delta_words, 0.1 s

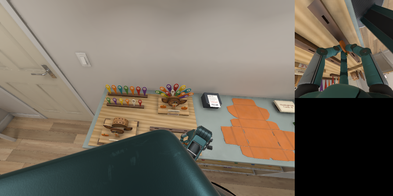R 235 781 220, -34 94 0, -85 -31 -43, 7, tips 0 -12 153, 12 7 153, -8 5 153. Base. Head 73 54. Camera 849, 0 80 59, 100 0 0

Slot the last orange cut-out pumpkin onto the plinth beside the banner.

R up 16 close 7t500514493i481489489m515491489 B500500500
